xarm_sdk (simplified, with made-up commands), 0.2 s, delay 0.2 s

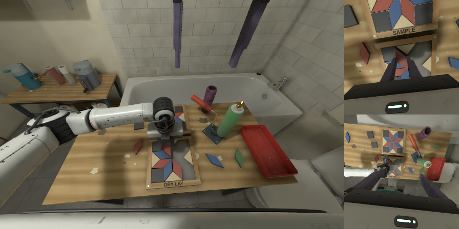R 432 -84 430, 0 0 -100, 0 -100 0, 128. L 380 26 48, -1 0 -100, 7 -100 0, 37. Base. Head 0 50. Camera 147 0 563, 64 0 -77, 0 -100 0
right.set_servo_cartesian([432.4, -84.3, 429.5, 179.9, 0.0, 0.0])
right.set_gripper_position(850)
left.set_servo_cartesian([379.5, 25.7, 48.0, -179.8, 0.5, 3.8])
left.set_gripper_position(243)
base.move(0.0, 0.0, 0.0)
head.move(-0.1, 50.0)

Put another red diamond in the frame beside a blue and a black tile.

right.set_servo_cartesian([432.4, -83.8, 429.6, 180.0, 0.0, 0.0])
left.set_servo_cartesian([380.9, 23.2, 46.1, -180.2, 0.2, 4.0])
left.set_gripper_position(211)
head.move(0.0, 49.8)
